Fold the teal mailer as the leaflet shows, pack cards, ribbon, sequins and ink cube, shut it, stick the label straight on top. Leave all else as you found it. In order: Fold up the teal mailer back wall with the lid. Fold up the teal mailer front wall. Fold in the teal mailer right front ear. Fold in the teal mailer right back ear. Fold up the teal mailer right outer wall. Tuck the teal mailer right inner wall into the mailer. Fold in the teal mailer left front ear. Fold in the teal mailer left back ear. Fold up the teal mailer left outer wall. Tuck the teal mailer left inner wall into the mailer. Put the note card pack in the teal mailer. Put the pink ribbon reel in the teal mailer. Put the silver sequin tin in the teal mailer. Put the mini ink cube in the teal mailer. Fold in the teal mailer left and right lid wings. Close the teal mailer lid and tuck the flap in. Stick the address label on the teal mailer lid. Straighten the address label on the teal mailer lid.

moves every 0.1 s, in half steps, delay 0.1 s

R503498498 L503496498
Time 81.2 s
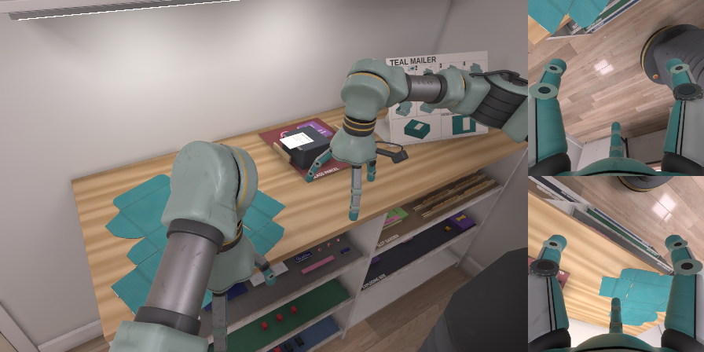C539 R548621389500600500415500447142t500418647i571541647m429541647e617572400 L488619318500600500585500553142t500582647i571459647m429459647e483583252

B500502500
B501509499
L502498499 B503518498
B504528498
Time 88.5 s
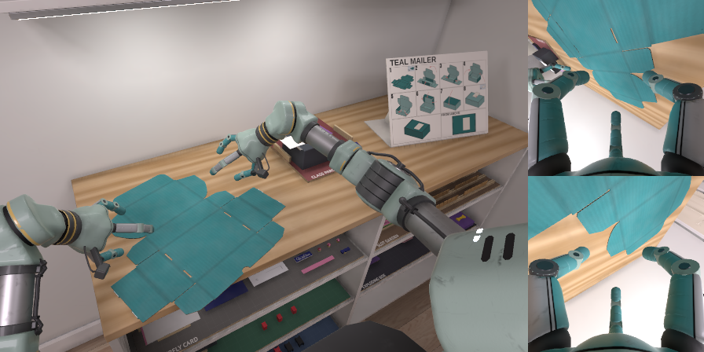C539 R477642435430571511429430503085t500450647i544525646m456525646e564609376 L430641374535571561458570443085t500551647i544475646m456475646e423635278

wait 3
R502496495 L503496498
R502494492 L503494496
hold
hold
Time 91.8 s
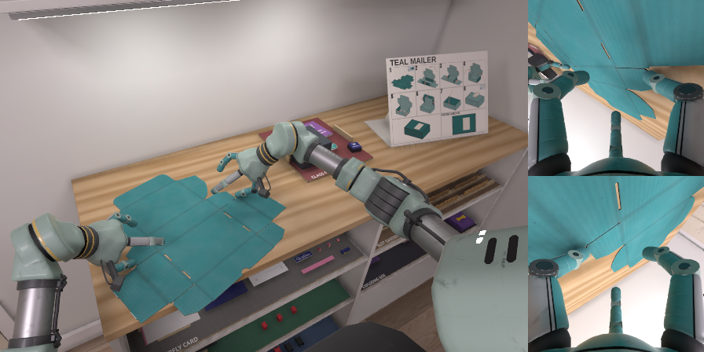C539 R478652428430571509429430500085t500449647i544525646m456525646e572619375 L434652375534571561457570443086t500551647i544475646m456475646e426641277

R564502450500474500500 L528504489501516497500
R565502448498472501500 L534504488499520498500t500505500
R564502446498472501500 L540504485499524498500
R564502446497472499500t500496500 L544504484499526498500
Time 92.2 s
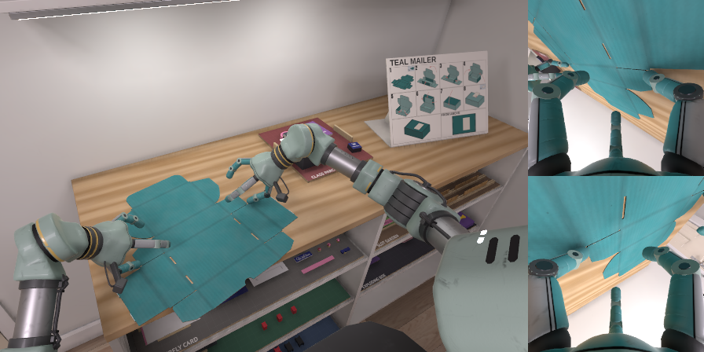C539 R487652421429571500430430491085t500449647i544525646m456525646e583621375 L438652374539571559453570447086t500551647i544475646m456475646e426641277

R564502446497472499500 L546504483499528498500t500505500
R564502446499472498500 L547504485501528497500t500505500
R563502444500472500500 L544504484501526497500
R561500445500474500500 L541504486501522497500
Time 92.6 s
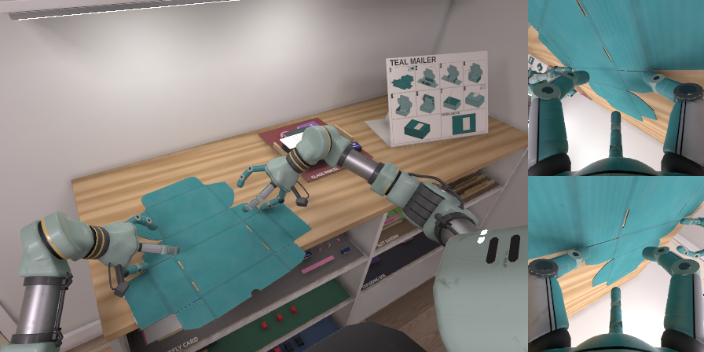C539 R495652413430571491431430482085t500449647i544525646m456525646e593622375 L444652372546571553447570452085t500551647i544475646m456475646e425640277

R557500447498476501500 L535502489499518498500t500505500
R550502454497478499500 L529502491499516498500
R539502464497482499500 L524504493499512498500
R528502473 L518504495t500504500
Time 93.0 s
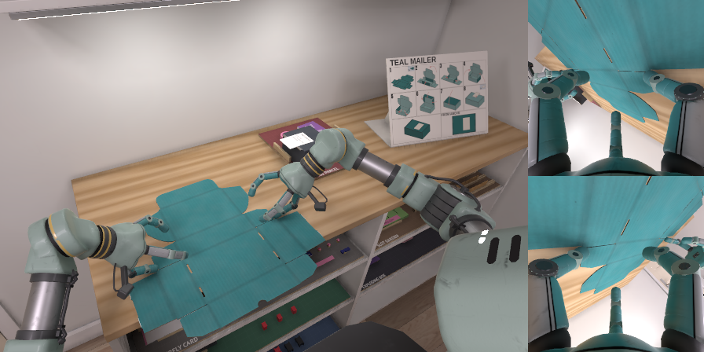C539 R505652404432571481435429472085t500449646i544525646m456525646e602622374 L450652370553571547441570460086t500552646i544475646m456475646e425639278

hold
R508502491500496500500 Lt500504500
hold
hold
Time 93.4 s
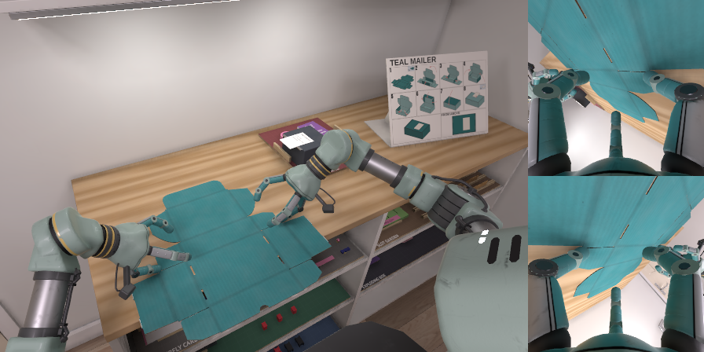C539 R509652401433571477436430469085t500449646i544525646m456525646e604622373 L451652369554571545440570461086t500551646i544475646m456475646e426639279

Rt500496501 Lt500503501
R503498496 L503500496
R499480494 L495488498498494488500
R495462482497500499500 L483474498494488473500
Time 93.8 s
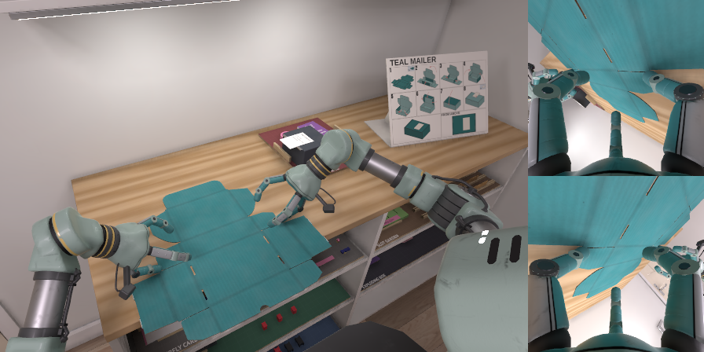C539 R509652401433571477437430468085t500450647i544525646m456525646e604622373 L452652369554571545440570461085t500551647i544475646m456475646e426639279

R492460445496498500500t500497500 L471462498486478455500
R491466399496494500500t500502499e517518490 L464458493478472444500t500499500
R491480358494490501500t500503499e525532484 L466470489467470434500t500497500
R491488337492490502500 L471484484459470431500
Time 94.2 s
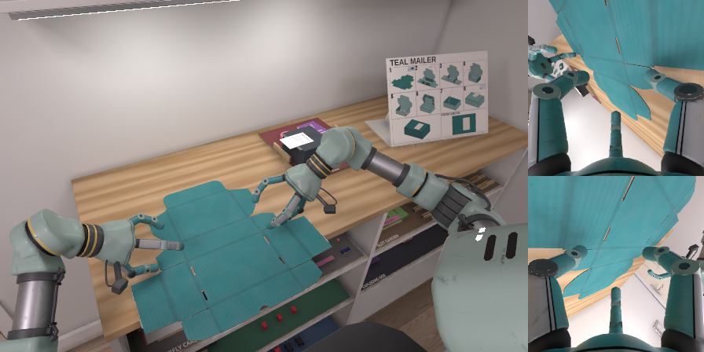C539 R508647392434570475437429468086t500447647i544525646m456525646e606621373 L448647369564561547462578450087t500553647i544475646m456475646e426639279

R491490329492488502500t500502500 L475496484453472428500
R491492329492488502500t500501500 L477502483448474428500
R492496335493488504500 L477504483447478431500
R492502351493490504500 L479504482449482434500
